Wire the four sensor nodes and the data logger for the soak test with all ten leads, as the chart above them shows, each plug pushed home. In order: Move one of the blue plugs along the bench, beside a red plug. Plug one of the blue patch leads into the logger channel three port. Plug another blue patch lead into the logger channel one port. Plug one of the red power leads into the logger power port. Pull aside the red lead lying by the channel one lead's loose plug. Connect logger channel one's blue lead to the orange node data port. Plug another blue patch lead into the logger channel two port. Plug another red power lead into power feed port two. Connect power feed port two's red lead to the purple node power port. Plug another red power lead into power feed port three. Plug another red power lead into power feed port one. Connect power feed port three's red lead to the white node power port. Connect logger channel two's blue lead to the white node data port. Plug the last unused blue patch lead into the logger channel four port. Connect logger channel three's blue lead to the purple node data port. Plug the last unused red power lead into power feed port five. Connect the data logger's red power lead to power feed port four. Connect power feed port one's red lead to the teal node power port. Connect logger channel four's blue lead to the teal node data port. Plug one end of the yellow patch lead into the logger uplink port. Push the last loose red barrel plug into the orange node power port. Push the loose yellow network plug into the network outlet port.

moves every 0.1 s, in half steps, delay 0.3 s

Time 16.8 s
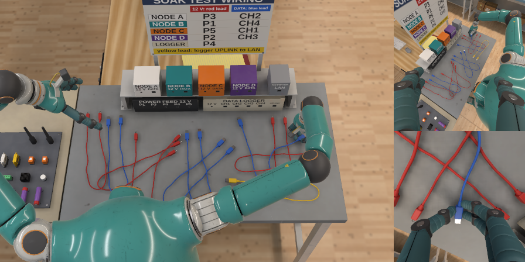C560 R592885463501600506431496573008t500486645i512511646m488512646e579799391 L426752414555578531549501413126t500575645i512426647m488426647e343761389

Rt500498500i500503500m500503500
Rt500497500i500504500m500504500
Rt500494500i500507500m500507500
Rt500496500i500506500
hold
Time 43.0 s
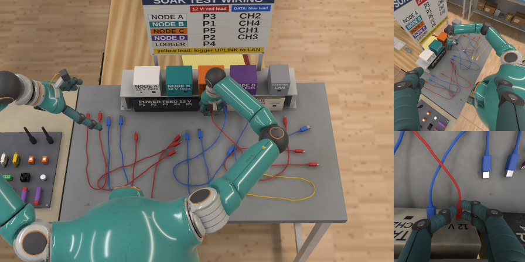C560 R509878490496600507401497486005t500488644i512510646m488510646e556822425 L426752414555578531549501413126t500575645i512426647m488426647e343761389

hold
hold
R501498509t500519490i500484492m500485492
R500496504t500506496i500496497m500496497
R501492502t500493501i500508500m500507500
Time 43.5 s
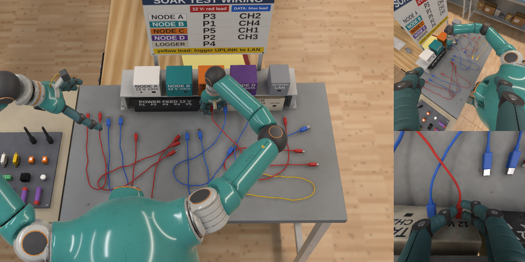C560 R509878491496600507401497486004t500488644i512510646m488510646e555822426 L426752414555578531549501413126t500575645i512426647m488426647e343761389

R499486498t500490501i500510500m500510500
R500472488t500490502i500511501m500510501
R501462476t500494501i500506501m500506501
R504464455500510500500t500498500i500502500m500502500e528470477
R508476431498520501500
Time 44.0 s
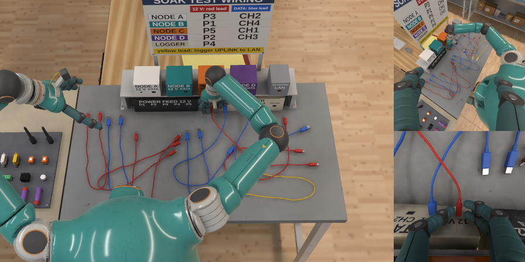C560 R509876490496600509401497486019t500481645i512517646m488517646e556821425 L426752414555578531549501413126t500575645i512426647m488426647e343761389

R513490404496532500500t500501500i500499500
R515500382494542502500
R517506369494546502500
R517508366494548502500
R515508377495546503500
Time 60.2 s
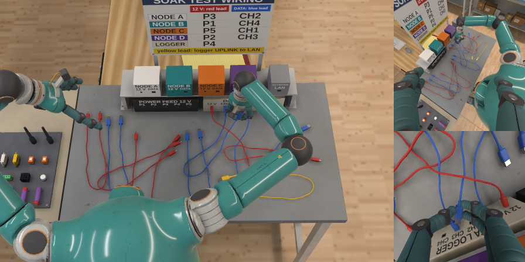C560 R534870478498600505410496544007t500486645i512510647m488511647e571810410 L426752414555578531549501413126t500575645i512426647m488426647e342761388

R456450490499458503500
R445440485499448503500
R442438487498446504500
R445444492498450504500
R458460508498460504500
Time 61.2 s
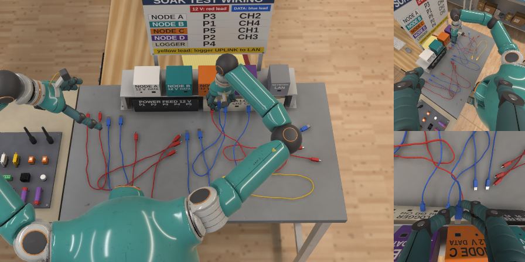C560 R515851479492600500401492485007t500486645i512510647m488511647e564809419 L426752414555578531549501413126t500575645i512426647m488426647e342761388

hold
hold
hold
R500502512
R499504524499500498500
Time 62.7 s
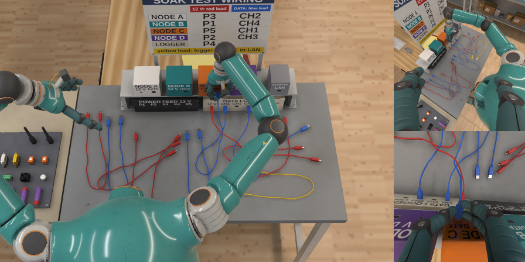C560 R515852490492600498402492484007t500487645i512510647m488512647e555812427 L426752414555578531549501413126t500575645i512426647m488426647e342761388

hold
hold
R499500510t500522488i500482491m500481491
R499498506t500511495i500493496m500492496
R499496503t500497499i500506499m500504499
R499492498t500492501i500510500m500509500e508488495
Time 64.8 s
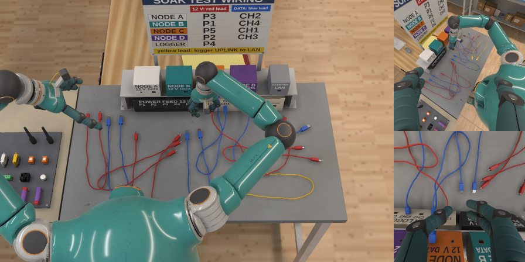C560 R501854472495600504401496486025t500479646i512521647m488521647e560810423 L426752414555578531549501413126t500575645i512426647m488426647e343761389

R492546491
R497522495
hold
hold
R500500500
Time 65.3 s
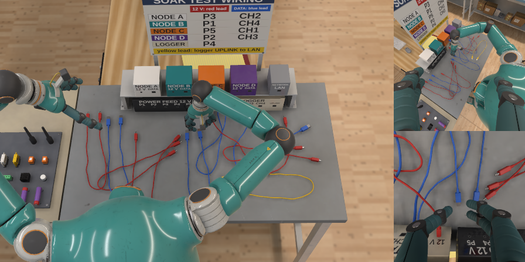C560 R498872469496600504401497486025t500479646i512521647m488521647e560818422 L426752414555578531549501413126t500575645i512426647m488426647e343761389

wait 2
R501520497
R502540496
R502552496
R501554497e501516494
R501544497
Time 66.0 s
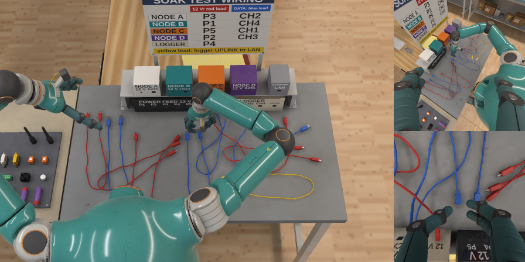C560 R498875468496600504401496486025t500479646i512521647m488521647e561819422 L426752414555578531549501413126t500575645i512426647m488426647e343761389

R501530497
R499518498500498500500
hold
Rt500499500
R500508500
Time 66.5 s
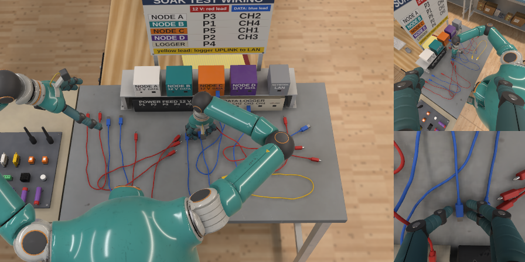C560 R498886468496600505401497486025t500479645i512521647m488521647e561824421 L426752414555578531549501413126t500575645i512426647m488426647e342761388

Rt500503501i500495500m500495500
hold
Rt500504501i500494500m500494500
Rt500505500i500494500m500494500
Rt500505500i500494500m500494500
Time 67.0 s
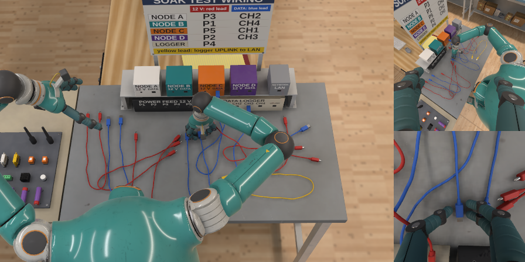C560 R498886468496600505401497485022t500480645i512519647m488519647e561824421 L426752414555578531549501413126t500575645i512426647m488426647e342761388

Rt500506500i500494500m500494500
Rt500503500i500494500m500494500
Rt500504499i500497499m500497499
Rt500509496i500494497m500494497
Rt500515494i500491495m500491495
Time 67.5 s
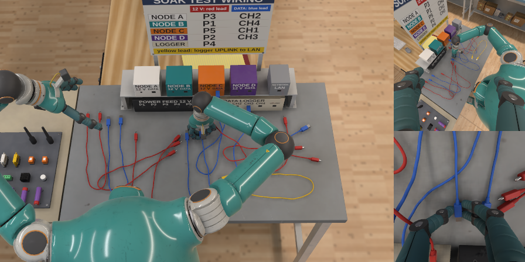C560 R499885468497600505401498485012t500482646i512512647m488512647e561823421 L426752414555578531549501413126t500575645i512426647m488426647e342761388

Rt500516493i500490495m500491495
Rt500515494m500491496
hold
Rm500490496
hold
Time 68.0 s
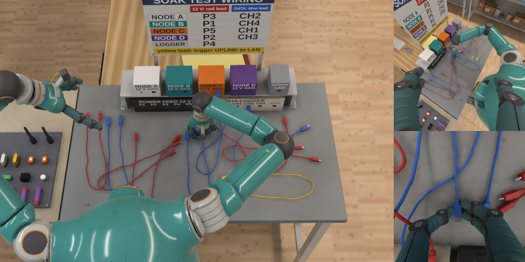C560 R499886468497600505401497485010t500483645i512510646m488510646e561824421 L426752414555578531549501413126t500575645i512426647m488426647e342761388

R497504499t500517493i500488495m500488495
R496488500t500525488i500482492m500482492
R496474505t500526487i500481491m500481491
R497472514
R498480520i500480490
R497470521
R498456515
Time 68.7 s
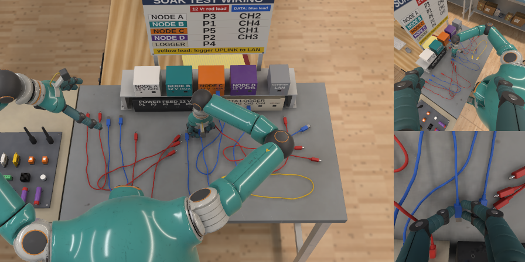C560 R498882469496600505401497485009t500484645i512510646m488510646e560823421 L426752414555578531549501413126t500575645i512426647m488426647e342761388

R498452508
R499458503
R500476500
hold
hold
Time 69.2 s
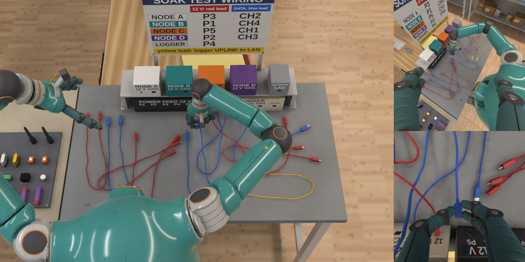C560 R497872473496600505401496485009t500484645i512510646m488510646e559819423 L426752414555578531549501413126t500575645i512426647m488426647e342761388

hold
hold
R505502478500502500500
R510502456500504500500
R522496446501506502500
R533488444499506503500
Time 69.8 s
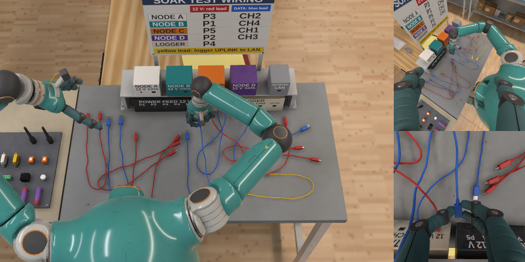C560 R497870472496600505401496485009t500484645i512510646m488510646e558818424 L426752414555578531549501413126t500575645i512426647m488426647e342761388

R533486458498506501500
R527488476
R534486486500504500500
R548484486500506500500
R573488492498506501500
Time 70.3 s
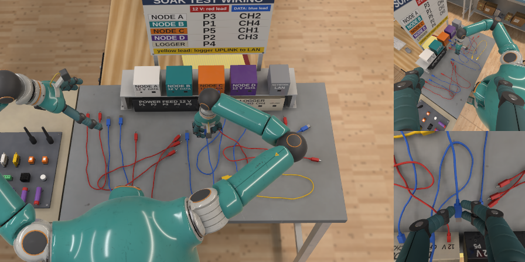C560 R504868459495600505401496490009t500484645i512510646m488510646e568813414 L426752414555578531549501413126t500575645i512426647m488426647e342761388

R595494504498508501500
R595502523499508503500
R581510541501506502500
R554518563500504500500
R528526577e483542544
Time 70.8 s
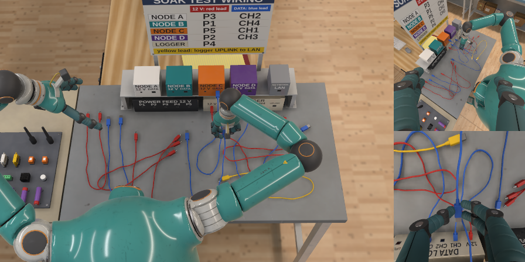C560 R523865458495600505400495496009t500484645i512510646m488510646e575802401 L426752414555578531549501413126t500575645i512426647m488426647e342761388

R512536582
R503542576
R499540558
R497530537
R500516519
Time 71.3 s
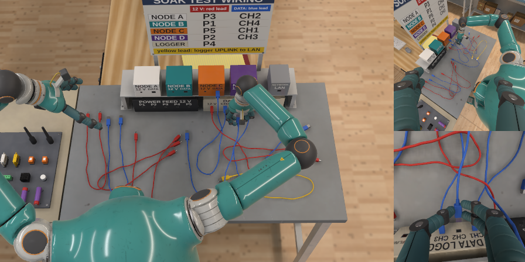C560 R533872476493600505400494498009t500484645i512510646m488510646e573808406 L426752414555578531549501413126t500575645i512426647m488426647e343761389

hold
R500502500502502499500
hold
R500500500502500499500
hold
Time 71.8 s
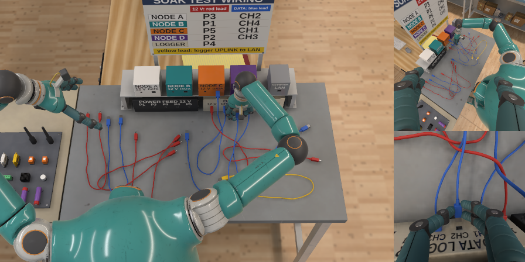C560 R533878483494600505400494498009t500484645i512510646m488510646e569815413 L426752414555578531549501413126t500575645i512426647m488426647e343761389

hold
R499500513501498502500
R499502524502498503500
R500504526
R499502522501500502500
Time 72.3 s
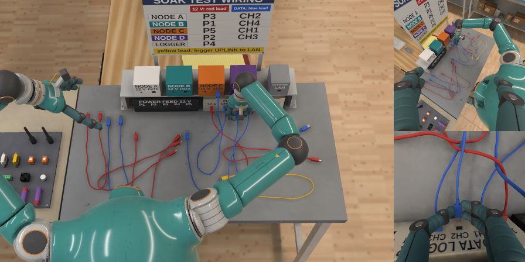C560 R533878483494600506400495499009t500484645i512510646m488510646e569815412 L426752414555578531549501413126t500575645i512426647m488426647e343761389

R500500519503500501500
R499500517
R499498517506500501500
R500498519507500500500
R500498519
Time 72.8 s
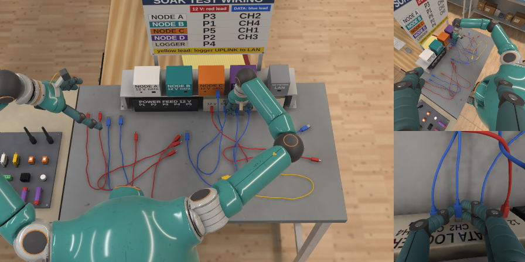C560 R533878489493599507400493498009t500484645i512510646m488510646e566817416 L426752414555578531549501413126t500575645i512426647m488426647e343761389

R499498522504500500500
R499500522
hold
hold
R499498510t500513495i500490496m500490496
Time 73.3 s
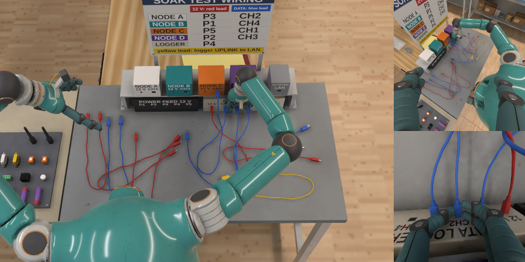C560 R533878492493599509400493497009t500484645i512510646m488510646e565818417 L426752414555578531549501413126t500575645i512426647m488426647e343761389

R499498506t500501500i500499500m500499500
R499494503t500499500i500501500m500501500
R499490498t500498500i500502500m500503500
R498478494t500497499i500503499m500504499
R497462488t500495500i500508500m500509500
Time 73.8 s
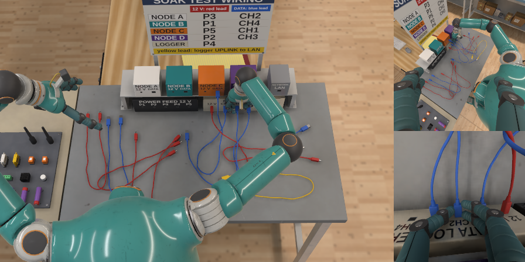C560 R533878491493599510400493497011t500483645i512511647m488511647e566818416 L426752414555578531549501413126t500575645i512426647m488426647e343761389

R490442480
R478420476t500499500
R463402479498500501500m500502500
R449396483t500501500
R442412487497500499500e477472524
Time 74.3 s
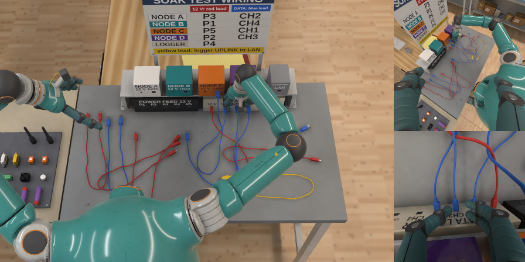C560 R532868488493599511400493497025t500478645i512519647m488520647e568814414 L426752414555578531549501413126t500575645i512426647m488426647e343761389

R443438489
R454464491
R462488493
R459496491
R450500489499500498500
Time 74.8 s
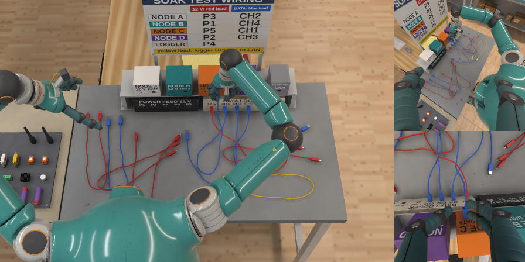C560 R518845484493599510400493497025t500479645i512520647m488520647e564806418 L426752414555578531549501413126t500575645i512426647m488426647e343761388

R449500487
R453500489
R459504491498500501500
R459506491
R442514487
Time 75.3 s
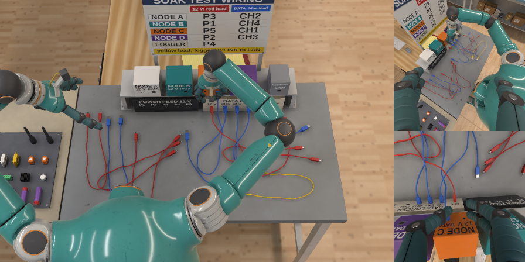C560 R506844481494599510400494497025t500479645i512520647m488520647e559807423 L426752414555578531549501413126t500575645i512426647m488426647e342761388

R423524483497500499500
R401538478
R387546474499500498500e432526543
R379554473499500498500e421528543
R379554473497500499500e414532540
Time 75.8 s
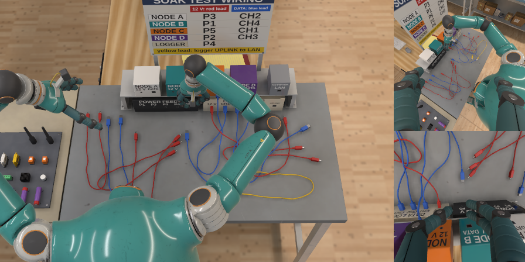C560 R489849478494600508400494498025t500479645i512520647m488520647e552810430 L426752414554578531549501413126t500575645i512426647m488426647e342761388

R379554473e408534534
R381554473497500499500
R394546475
R411540478
R434530485500500500500
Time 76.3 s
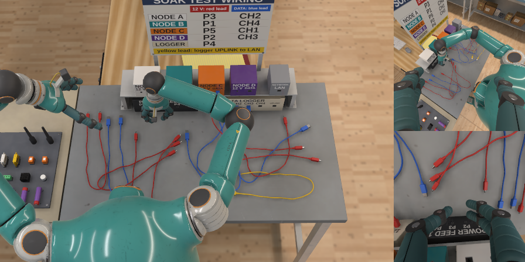C560 R456863471496600506400496498025t500479645i512520647m488520647e530819441 L426752414554578531549501413126t500575645i512426647m488426647e342761389

R458520489
R480510494
R494502499
hold
hold
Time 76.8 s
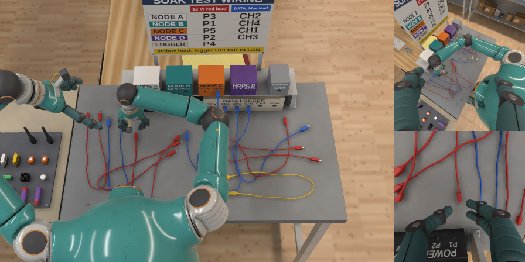C560 R437872467497600505400497498025t500479645i512520647m488520647e511825444 L426752414555578531549501413126t500575645i512426647m488426647e342761388

hold
R501520497500498500500
R500540493500496500500
R500554493500496500500
R500556496500496500500
R501546497
R502530499
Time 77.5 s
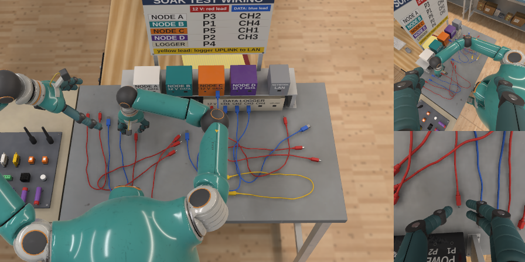C560 R437876466496600505400496496025t500479645i512520647m488520647e511827444 L426752414555578531549501413126t500575645i512426647m488426647e342761388

R500514500
R500506500
hold
hold
Rt500503501i500495500m500496500
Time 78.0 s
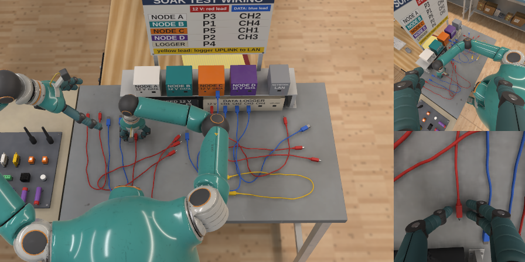C560 R437886466496600505400497495024t500479645i512520647m488520647e511832442 L426752414555578531549501413126t500575645i512426647m488426647e342761388

Ri500494500m500495500
Rt500504501m500495500
Rt500505500i500494500m500495500
Rt500506500i500494500m500495500
Rt500506500i500494500m500495500
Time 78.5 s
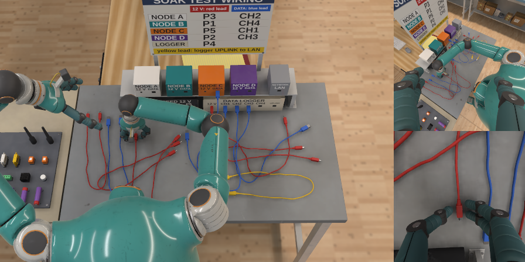C560 R437885466497600505400497495021t500480646i512517647m488518647e511832443 L426752414555578531549501413126t500575645i512426647m488426647e342761388

Rt500506500i500494500m500495500
Rt500501500i500499500m500495500
Rt500503499i500498499m500499500
Rt500508497i500494497m500496498
Rt500514494i500490495m500492496
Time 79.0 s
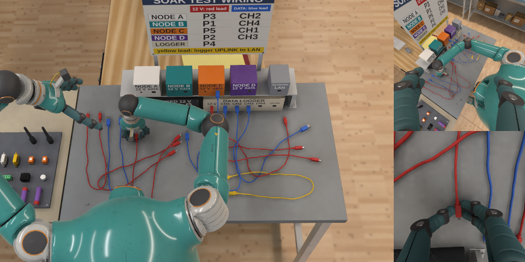C560 R437885466497600505400497495010t500484646i512510648m488511647e511832443 L426752414555578531549501413126t500575645i512426647m488426647e342761388

Rt500517493i500488495m500490495
hold
Rt500515494
hold
hold
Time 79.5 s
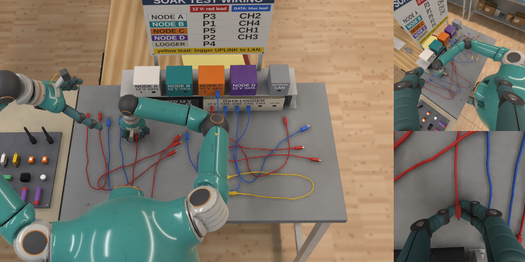C560 R437886466497600505400497495007t500485645i512509647m488509646e511832443 L426752414555578531549501413126t500575645i512426647m488426647e342761388

R499486498t500522490i500483492m500485493
R500464500t500526487i500480490m500482491
R502442503i500479490m500481491
R505438504i500479489
R510452505
R515472509498502501500
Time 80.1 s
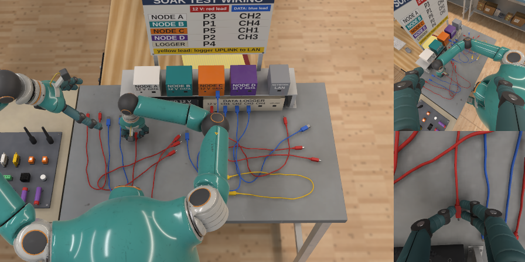C560 R437882466496600505400497495006t500486645i512509647m488509646e511830443 L426752414555578531549501413126t500575645i512426647m488426647e342761388

R528484518
R537488521499504498500e528484499
R537492521500504500500
R531498519500504500500
R530504521500504500500
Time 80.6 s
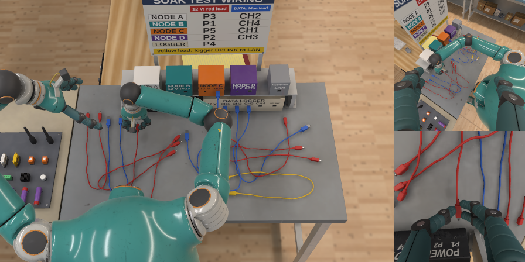C560 R441871468496600505400496496006t500486645i512509647m488509646e514825444 L426752414555578531549501413126t500575645i512426647m488426647e342761388

R530508528500504500500
R527520540
R521532548500502500500
R511534543
R503528531
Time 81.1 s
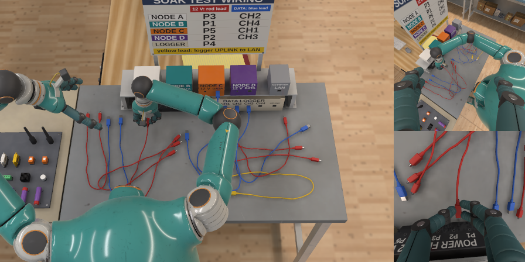C560 R450871474496600505400496500006t500486645i512509647m488509646e521823443 L426752414555578531549501413126t500575645i512426647m488426647e342761388

R501516516
hold
hold
hold
hold
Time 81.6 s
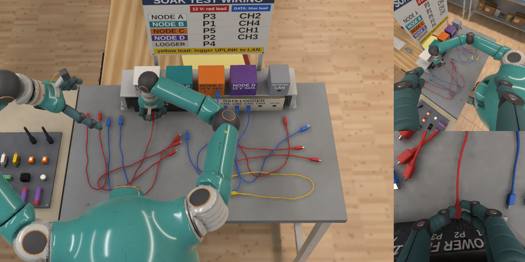C560 R453878483496600505400496501006t500486645i512509647m488509646e520826443 L426752414555578531549501413126t500575645i512426647m488426647e342761388

R499500513502498499500
R499502522503498498500
R499502522
R500500519503498501500
R499498517
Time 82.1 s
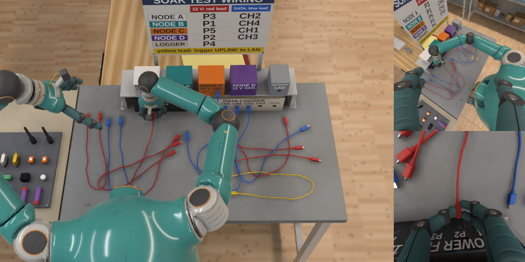C560 R453878484496600505400496500006t500486645i512509647m488509646e519826443 L426752414555578531549501413126t500575645i512426647m488426647e342761388

R500500514504500500500
R500500514507500500500
R499498517507500500500
R500498519
R499498522
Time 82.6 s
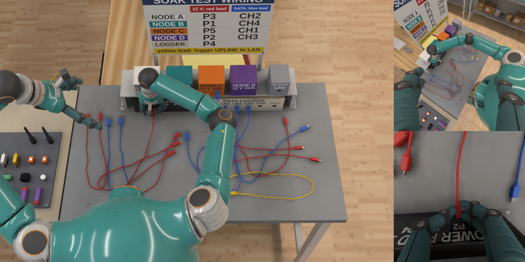C560 R453878489497600507400497499006t500486645i512509647m488509646e517825443 L426752414555578531549501413126t500575645i512426647m488426647e342761388

hold
hold
hold
R501498509t500519491i500483492m500486493
R500496504t500507498i500494498m500495498
